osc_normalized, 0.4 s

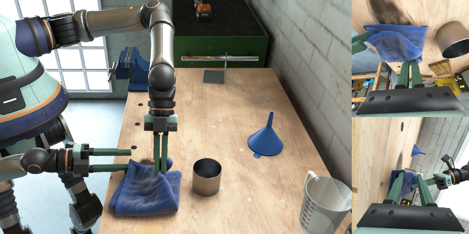R 465 190 51, 46 88 -14, -8 20 98, 36. L 571 230 77, 41 -33 -85, 63 77 0, 5. Camera 1048 -87 652, -64 49 -58, 60 80 0

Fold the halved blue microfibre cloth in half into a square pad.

[0.023, -0.004, -0.038, 0.008, 0.011, -0.014, 0.30, 0.000, 0.000, 0.000, 0.000, 0.000, 0.000, 1.00]
